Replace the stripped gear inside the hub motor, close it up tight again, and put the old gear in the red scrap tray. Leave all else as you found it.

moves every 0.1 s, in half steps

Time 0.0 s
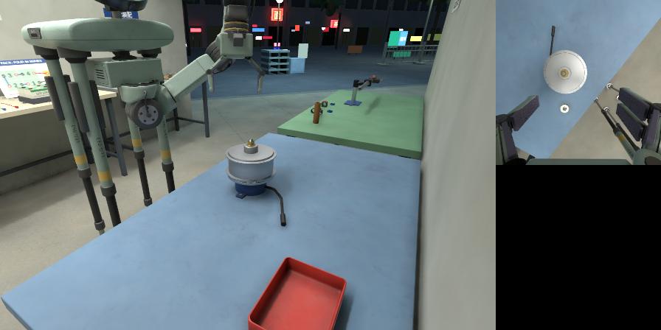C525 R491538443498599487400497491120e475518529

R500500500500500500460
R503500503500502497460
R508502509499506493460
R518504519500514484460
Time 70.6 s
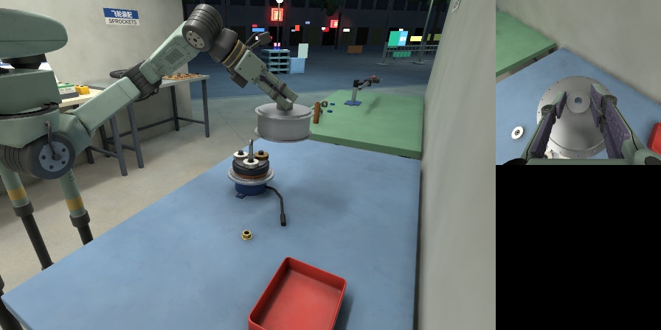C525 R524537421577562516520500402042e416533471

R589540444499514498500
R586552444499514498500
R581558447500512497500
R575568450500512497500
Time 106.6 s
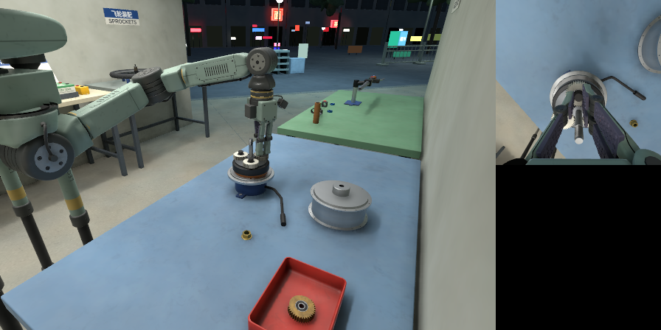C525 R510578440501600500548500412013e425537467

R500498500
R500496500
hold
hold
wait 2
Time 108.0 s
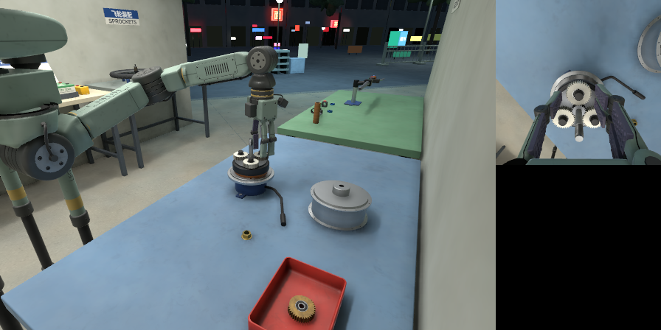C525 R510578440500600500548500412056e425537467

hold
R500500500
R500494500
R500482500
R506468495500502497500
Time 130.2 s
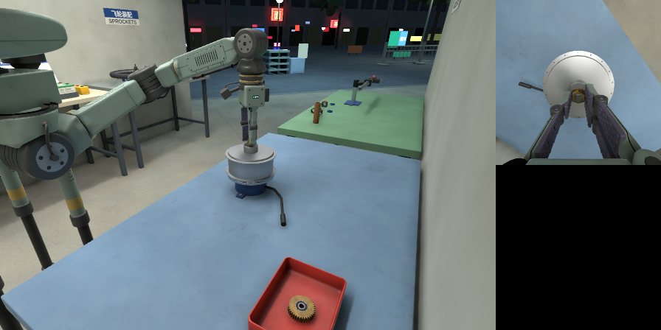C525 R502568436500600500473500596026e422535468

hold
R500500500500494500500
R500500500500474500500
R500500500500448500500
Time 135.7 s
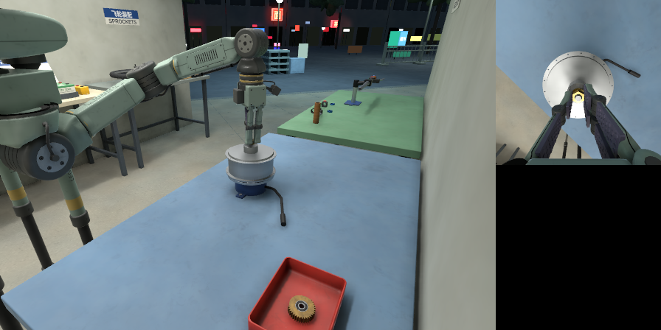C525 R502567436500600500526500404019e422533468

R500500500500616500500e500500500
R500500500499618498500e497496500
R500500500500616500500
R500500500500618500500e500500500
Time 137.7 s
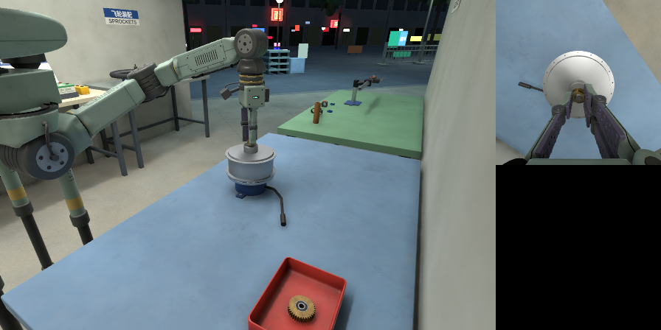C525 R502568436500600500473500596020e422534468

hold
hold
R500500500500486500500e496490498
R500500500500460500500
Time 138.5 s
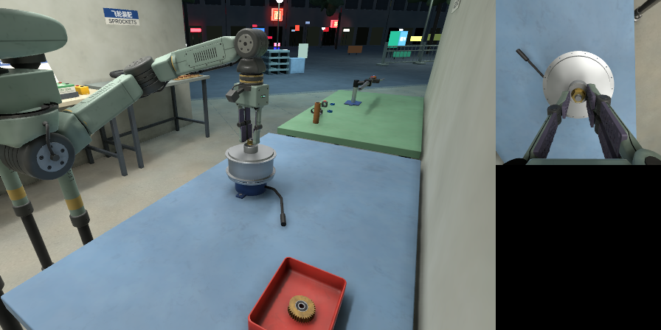C525 R502568436500600500420500561029e420529467

R500500500500382500500
R500500500500382500500e496494498
R500500500500382500500
R500500500500382500500e503508503
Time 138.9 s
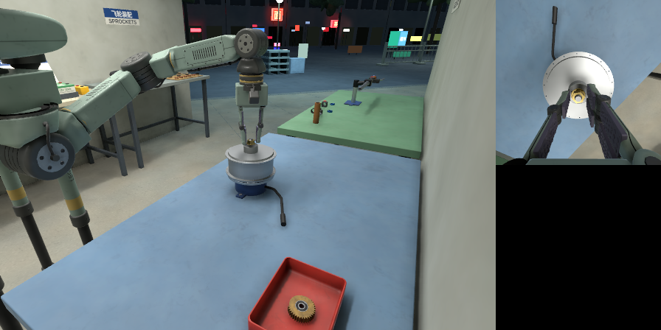C525 R502568435500600500402500482029e419526466

R500498503500382500500
R500500500500382500500e498500501
R500500500500382500500e500500500
R500500500500384500500
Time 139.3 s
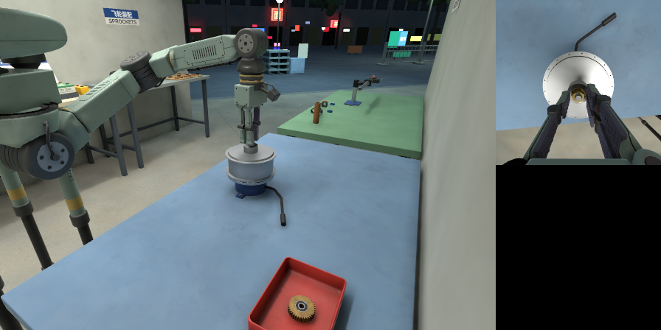C525 R502567435500600500447500415029e419527466

R500500500500382500500e501504502
R500500500500382500500
R502502499500384500500e504508502
R498500501501382502500e500502500
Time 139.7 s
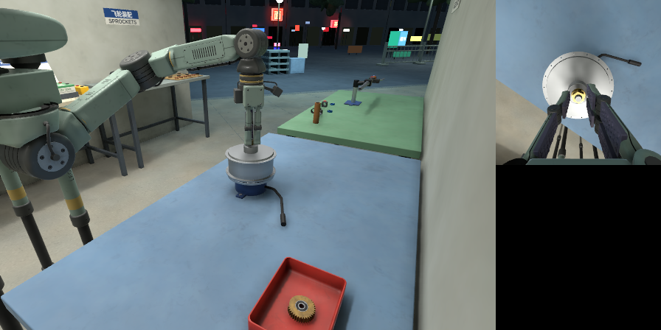C525 R502568436500600500528500404029e419526466

R500500500500382500500e501504502
R500500500500382500500e501504502
R500500500500382500500
R500500500500382500500e503502500
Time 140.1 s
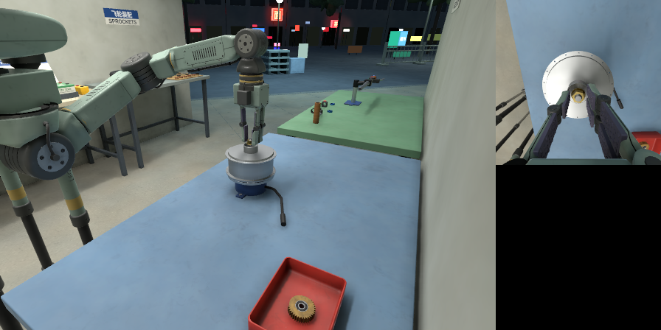C525 R502568436500600500590500456029e419527466

R500498500500382500500
R500500500500384500500e504508502
R500500500501384502500e503504500
R500502500498384501500
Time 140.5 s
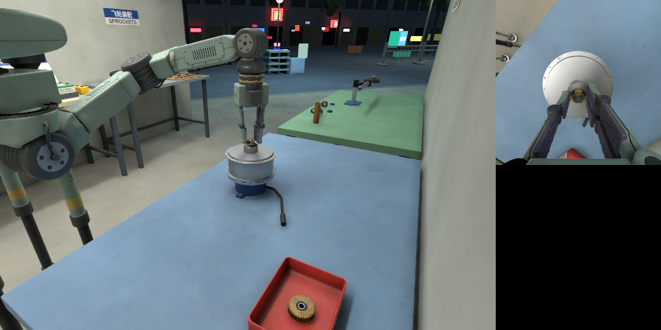C525 R502568436500600500593500537029e420527466

R500500500500408500500e499496498
R498500501500454500500
R502500499500486500500
hold
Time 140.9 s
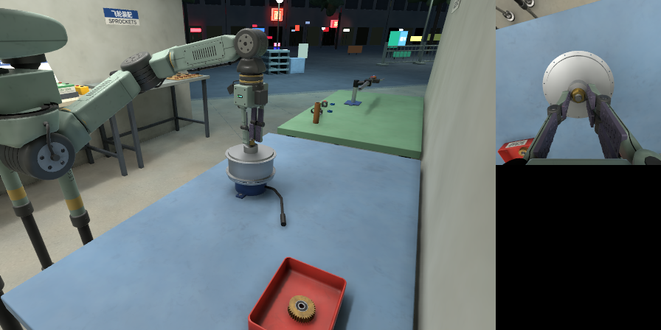C525 R502568436500600500569500572029e419527466

hold
R500500500500500500472
hold
hold
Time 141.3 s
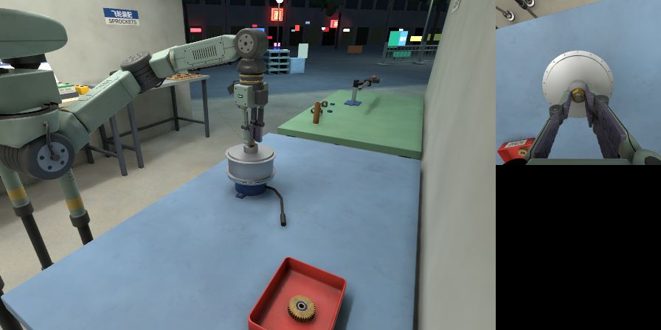C525 R502568436500600500569500572021e419527466

hold
hold
hold
hold
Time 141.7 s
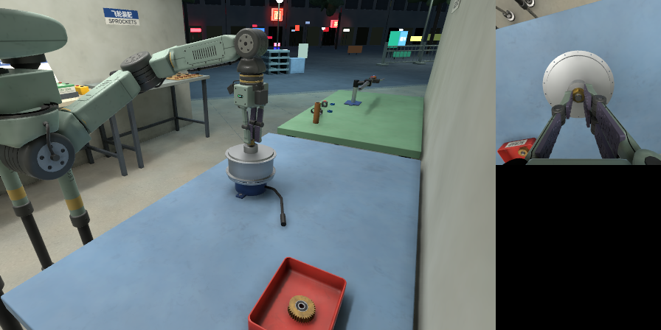C525 R502568435500600500569500572019e419527466

hold
R500500500500514500500
R500500500500538500500
R500500500500568500500
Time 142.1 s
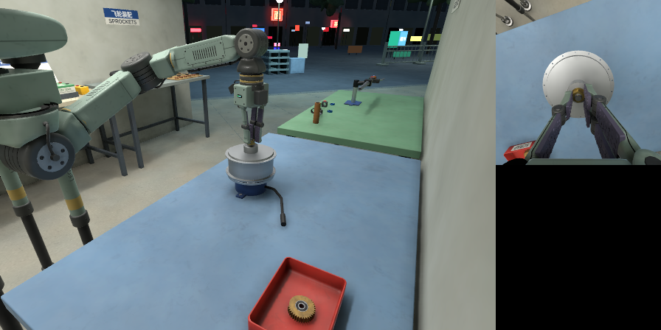C525 R502568435500600500577500564019e420527466

R500500500500596500500
R500500500500612500500
R500500500500616500500
R500500500499618498500
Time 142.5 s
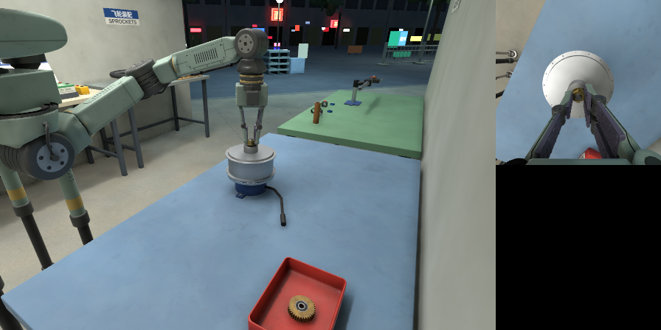C525 R502568435500600500600500495019e422532468

R500500500499616498500e503510503
R500500500500616500500e500500500
R500500500500618500500
R501500502500616500500e500500500
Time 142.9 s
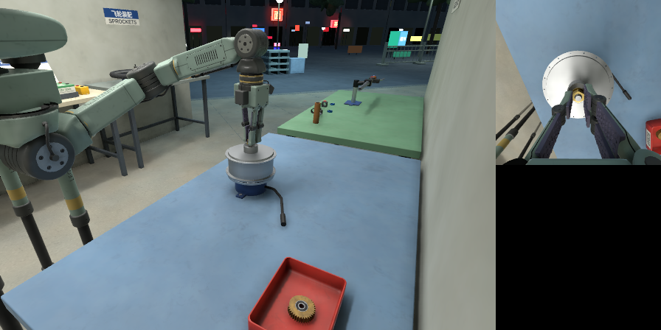C525 R502568435500600500564500423019e422534468

R501500502499618498500e497496500
R500500500499618498500
R500500500500618500500e500500500
R500500500500616500500e502496499
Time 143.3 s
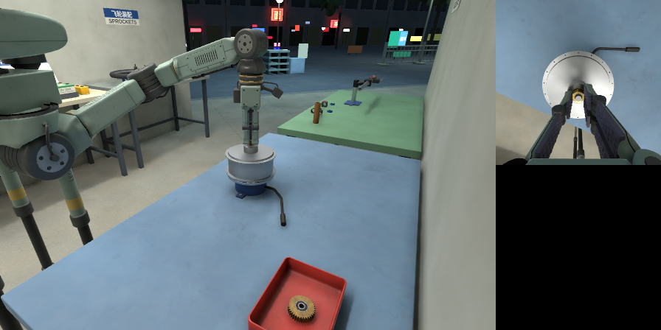C525 R502568436500600500485500401019e422534468

R500500500499616498500
R500500500500618500500e500500500
R502500499500616500500e499494498
R502500499500618500500
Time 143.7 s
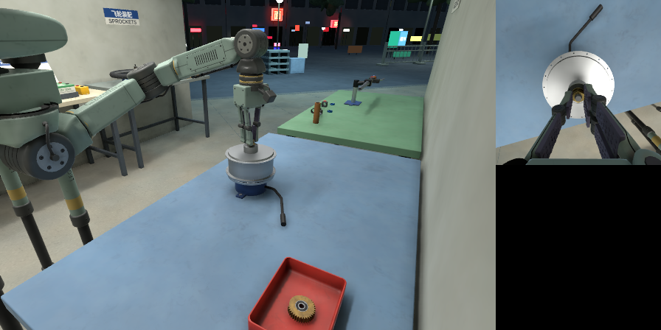C525 R502568436500600500417500444019e422534468

R500500500500618500500e499496498
R500500500500618500500
R500500500500616500500e503504500
R500500500498618501500e499494498
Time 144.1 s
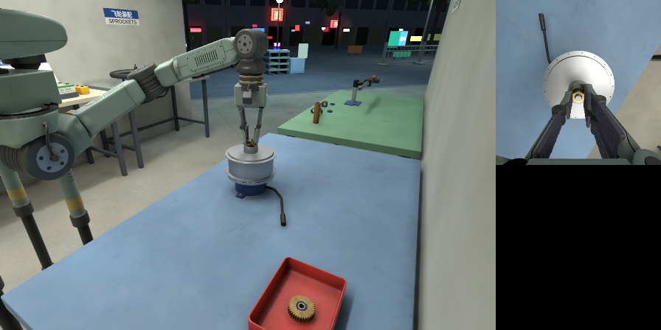C525 R502568436500600500403500524019e422535468

R499500498500618500500
R499500498500616500500e501506502
R499500498498616501500e499496498
R499500498498592501500
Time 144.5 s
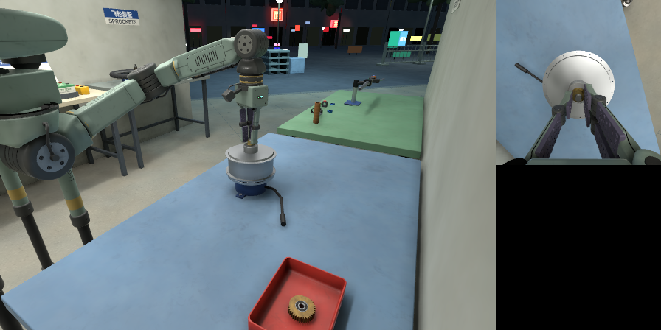C525 R502568436500600500453500588019e422534468

R500500500500548500500
hold
hold
hold
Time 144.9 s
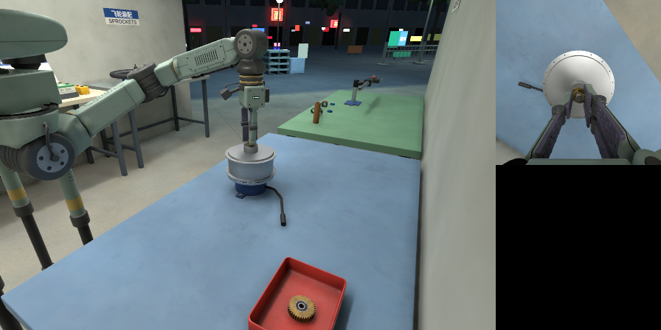C525 R502568436500600500473500596019e422534468

R499500498500500500510
hold
hold
hold
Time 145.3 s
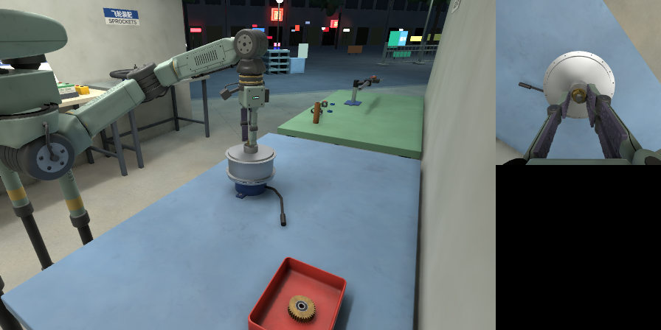C525 R502568435500600500473500596029e422534468

hold
hold
R500500500500486500500
R500500500500460500500
R501500502500432500500
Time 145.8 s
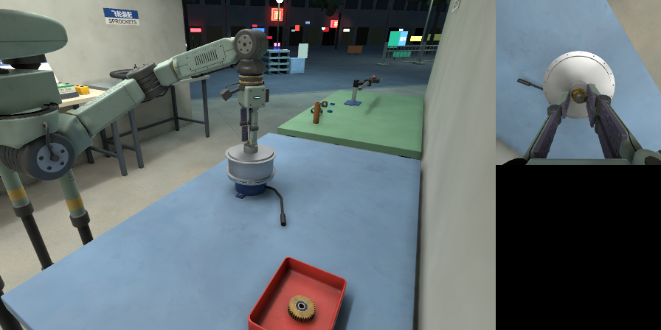C525 R502568435500600500462500592029e422534468

R500500500500404500500e491472495
R500498500500388500500
R498498501500384500500
R500500500500384500500
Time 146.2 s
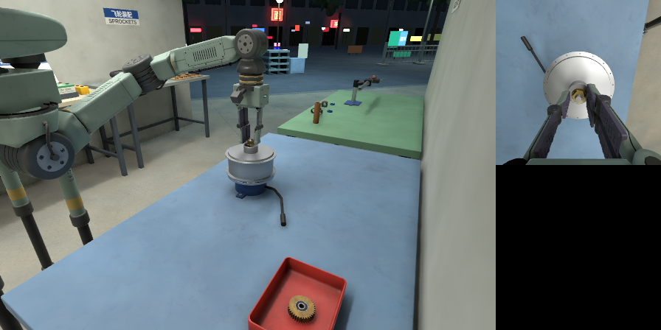C525 R502568435500600500410500543029e420528467

R500500500500382500500e496494498
R500500500500384500500
R500500500500382500500e501506502
R500500500500384500500
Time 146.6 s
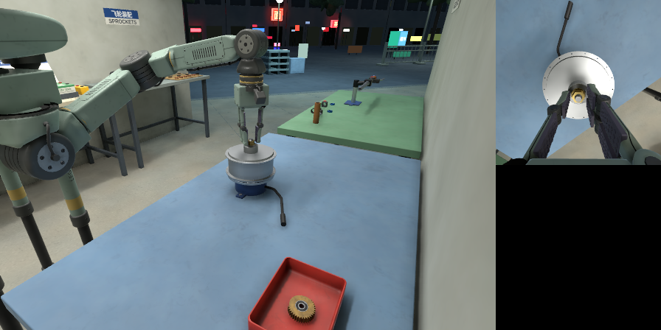C525 R502568436500600500408500461029e419526466

R500500500500384500500e501502502
R500500503500384500500e500504503
R500500500500382500500
R500502500500380500500e501506502
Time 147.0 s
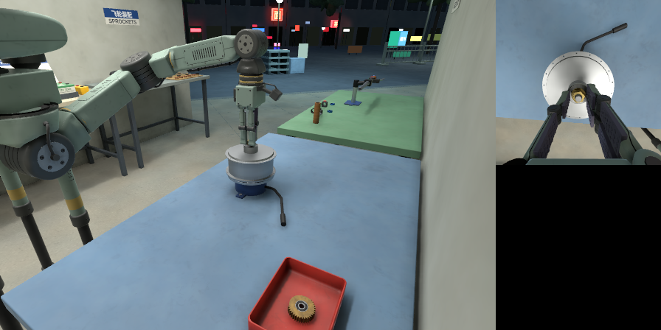C525 R502568436500600500466500406029e419526466

R500498500500382500500
R500500500500384500500e503508503
R500500500500382500500e501502502
R500502497500382500500e503504500
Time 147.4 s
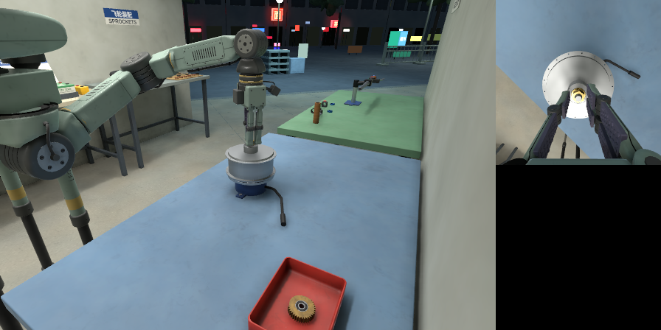C525 R502568435500600500547500412029e419527467

R500500500501382502500e502502499
R500500500500382500500
R500500500500384500500e501504502
R498500501500382500500
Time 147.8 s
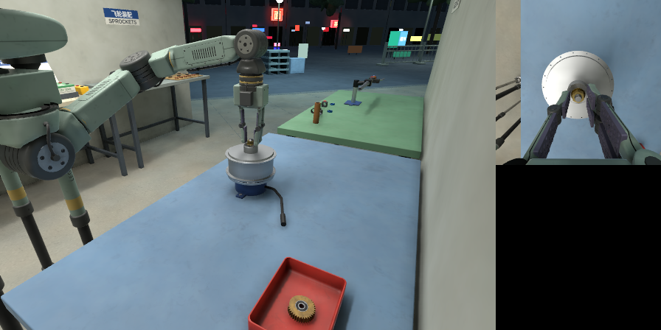C525 R502568435500600500597500476029e419527466

R500500500500382500500e500498500
R500498500500382500500e500500500
R502500499500384500500
R501502502498408501500e502500499
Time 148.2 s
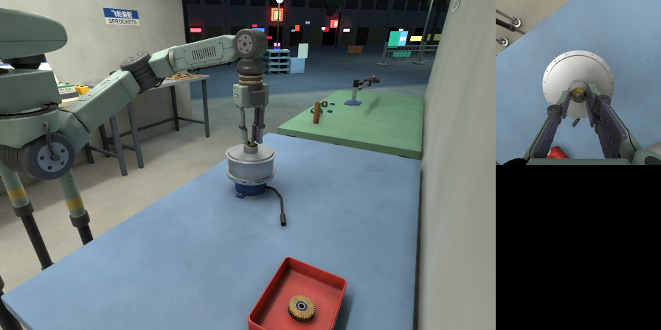C525 R502568435500600500583500555029e419526466

R500500500500452500500
R500500500500486500500
hold
hold
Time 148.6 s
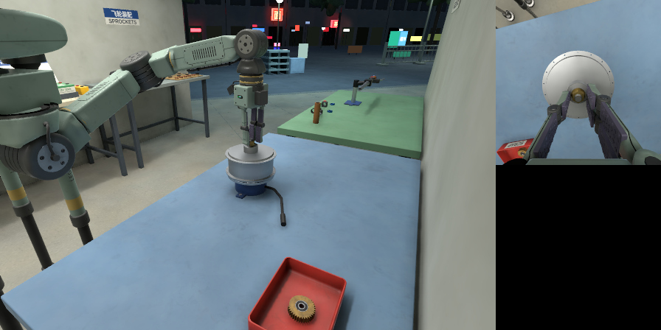C525 R502568436500600500569500572029e419526466

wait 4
R500502500500500500472
hold
R500500500
hold
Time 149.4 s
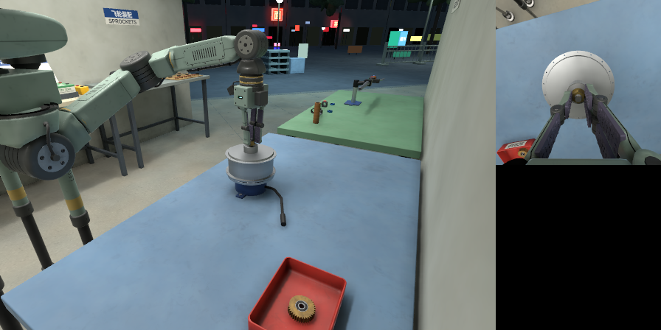C525 R502568436500600500570500572019e419526466

hold
hold
hold
hold
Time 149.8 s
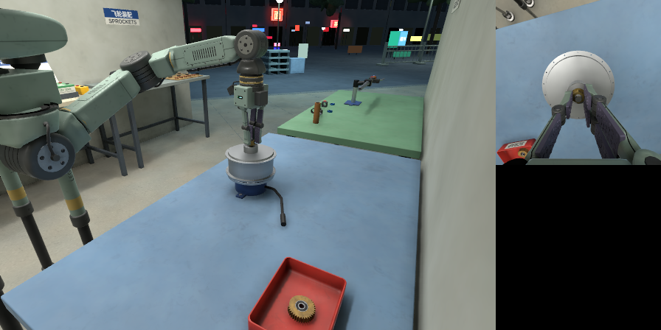C525 R502568436500600500570500572019e419526466

R500498500500514500500
R500500500500538500500
R500500500500568500500
R500500500500594500500
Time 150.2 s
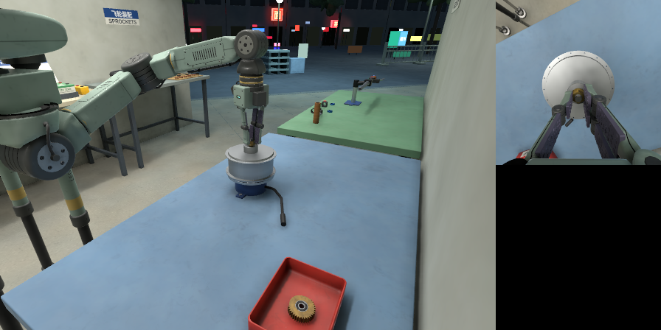C525 R502568436500600500585500552019e420528467

R500500500500610500500
R500500500500616500500
R500500500500618500500e514532507
R500500500500616500500e508520504
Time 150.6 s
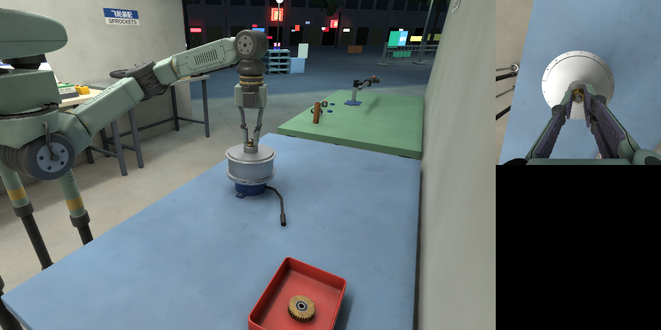C525 R502568435500600501597500475019e422533468

R500500500498620501500e500502500
R500500500498618501500
R500500500499616498500e500496500
R500500500499618498500e496496501
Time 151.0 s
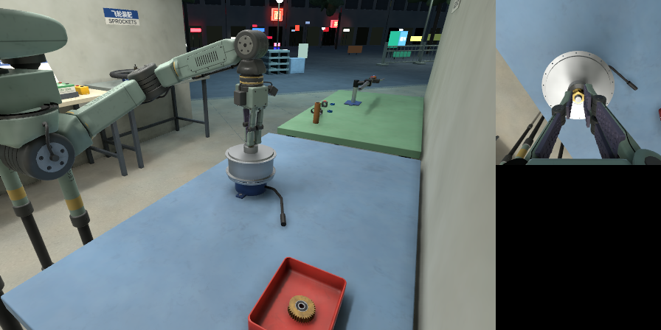C525 R502568436500600500547500412019e422534468

R500500500500618500500
R500500500500618500500e500500500
R500500500500620500500e500498500
R500500500500618500500
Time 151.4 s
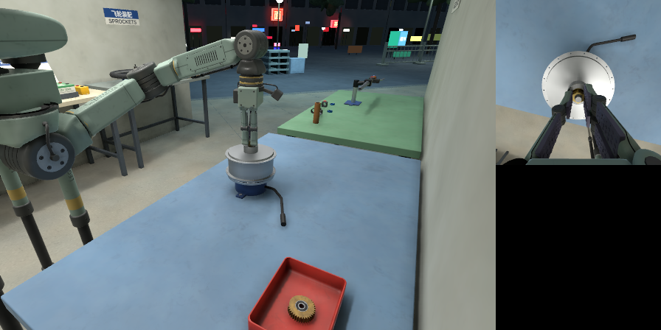C525 R502568436500600500466500406019e422534468

R500500500500618500500e500500500
R500500500500616500500e499494498
R500500500500616500500
R500500500500616500500e500500500
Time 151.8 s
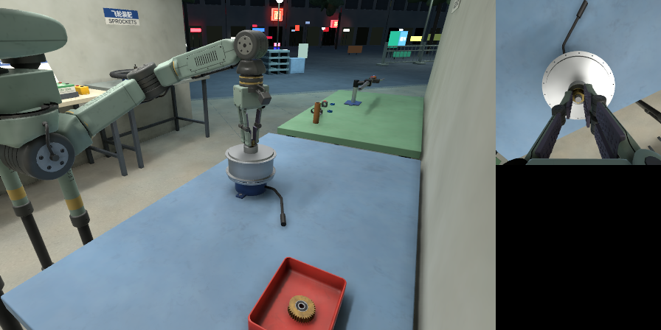C525 R502568436500600500407500463019e422535468

R500500500498618501500e499494498
R500500500498620501500
R500500500500620500500e500500500
R500500500500616500500e499496498
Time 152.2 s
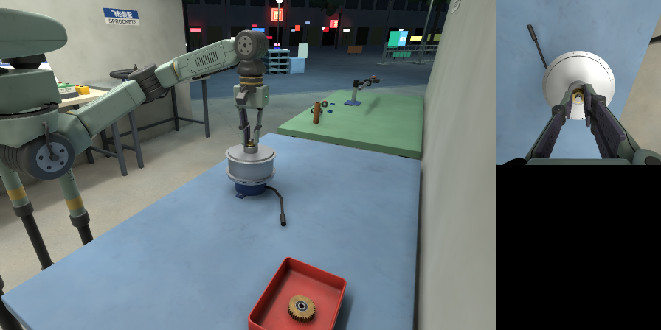C525 R502569436500600500411500545019e422535468

R500500500500614500500
R500500500500618500500e497494500
R500500500500592500500
R500500500500548500500
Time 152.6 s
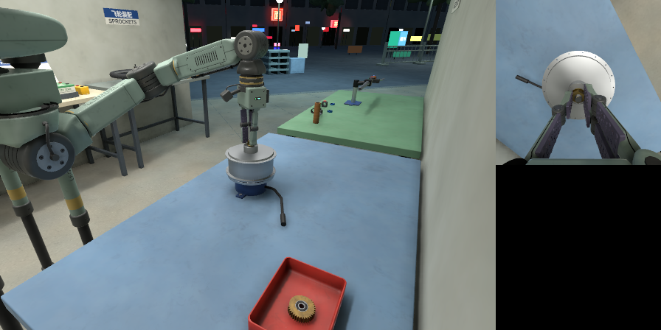C525 R502569436500600500467500594019e422534468

hold
hold
R500498500500500500510
hold
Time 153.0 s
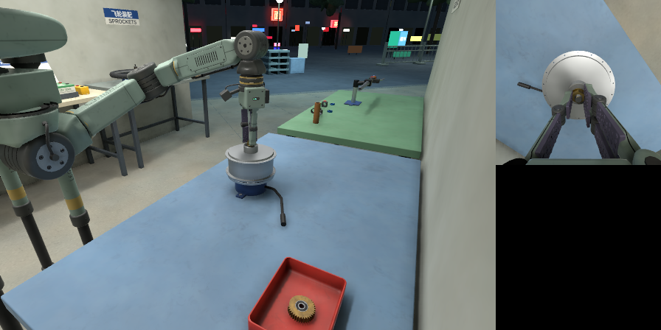C525 R502569436500600500472500596020e422534468

R500500500
hold
R500500500500496500500
R500500500500474500500
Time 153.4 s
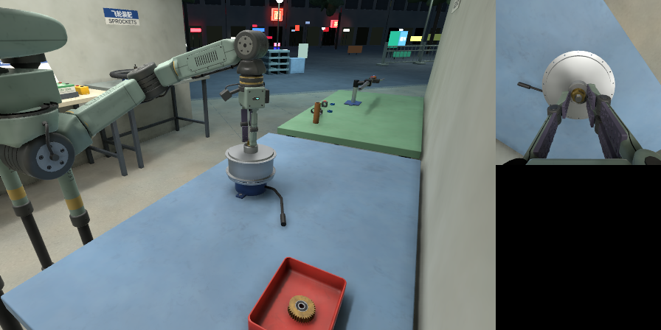C525 R502568436500600500472500596029e422534468

R500500500500448500500
R500500500500416500500e489478496
R500500500500396500500
R500498500500384500500
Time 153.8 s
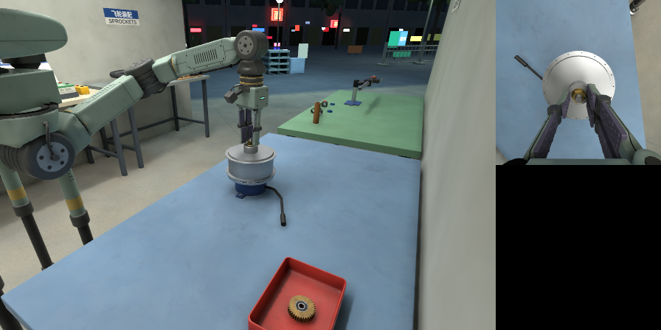C525 R502569436500600500427500568029e421530467

R500500500500384500500
R500500500500382500500e495488497
R500500500500382500500
R500500500500382500500e496494498
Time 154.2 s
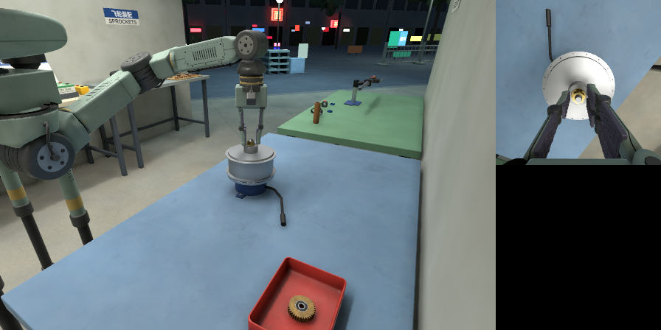C525 R502569435500600500400500492029e419527466

R498500501500382500500e500504503
R500500500500384500500
R500500500500384500500e501504502
R500498500500382500500
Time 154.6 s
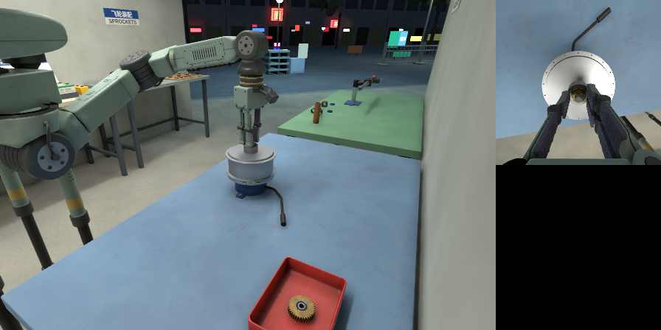C525 R502568436500600500439500421029e419526466

R500500500500384500500e501506502
R500500500500382500500e501504502
R502500499500382500500e501502502
R500500500501382502500e501502502
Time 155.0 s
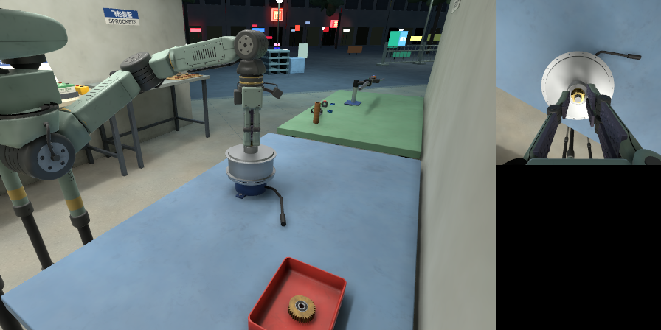C525 R502568435500600500518500402029e419527466

R500500500500382500500
R500502500500382500500e501506502
R498500501500380500500
R500500500500382500500e503506500
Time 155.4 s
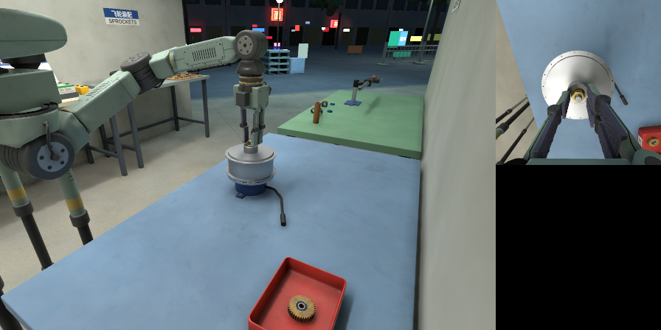C525 R502569435500600500585500447029e419527467

R500498500501382502500e503504500
R502500499500384500500
R500500500500382500500e500498500
R498500501500382500500
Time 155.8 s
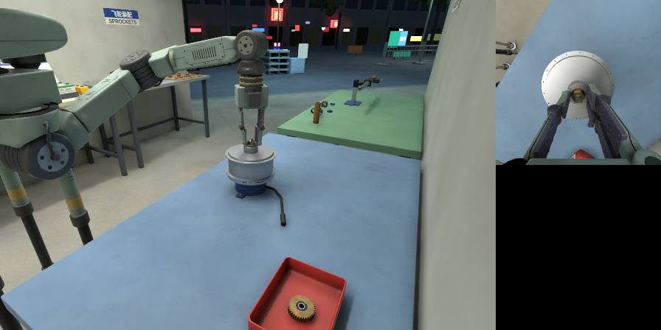C525 R502568436500600500596500527029e419526466

R500500500500390500500e500502500
R500500500500428500500
hold
hold
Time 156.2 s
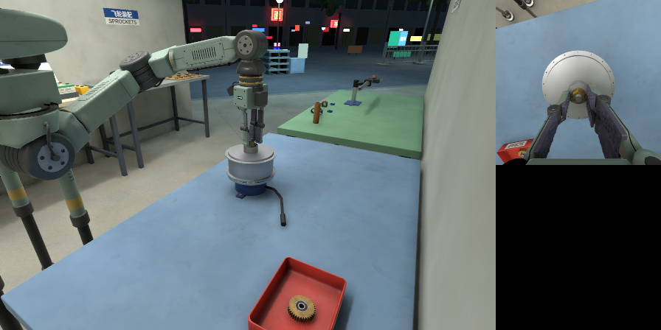C525 R502568435500600500569500572029e419526466

hold
R500500500500500500472
hold
hold
hold
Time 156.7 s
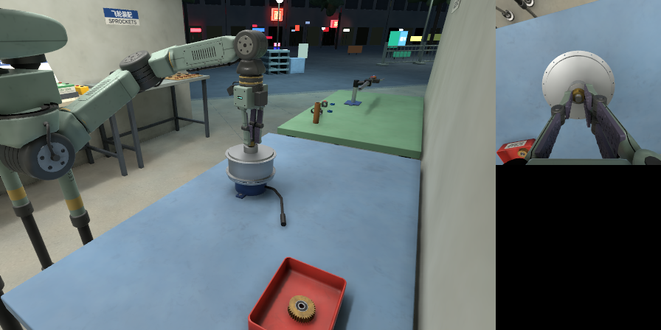C525 R502568436500600500569500572019e419526466

R500500500
hold
hold
hold
